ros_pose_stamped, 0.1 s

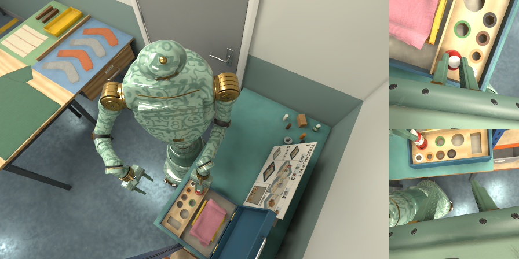R 364 -167 219, 26 46 -85, 88 -48 0, 60. L 371 85 91, 38 -20 -90, -48 -88 -1, 20. Base. Camera 598 119 1288, -44 -3 -90, 6 100 -6
right_pose: {position: {x: 0.3642, y: -0.1666, z: 0.2185}, orientation: {x: -0.827, y: -0.490, z: -0.237, w: 0.140}}
right_gripper: {position: 0.0602}
left_pose: {position: {x: 0.3713, y: 0.0851, z: 0.0907}, orientation: {x: 0.944, y: -0.244, z: 0.216, w: 0.050}}
left_gripper: {position: 0.0200}
base: {forward: 0.0000, left: 0.0000, turn_left: 0.000}

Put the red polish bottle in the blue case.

right_pose: {position: {x: 0.3642, y: -0.1668, z: 0.2185}, orientation: {x: -0.827, y: -0.490, z: -0.237, w: 0.140}}
left_pose: {position: {x: 0.3708, y: 0.0862, z: 0.0874}, orientation: {x: 0.944, y: -0.244, z: 0.216, w: 0.050}}
left_gripper: {position: 0.0177}
base: {forward: 0.0001, left: -0.0001, turn_left: 0.000}
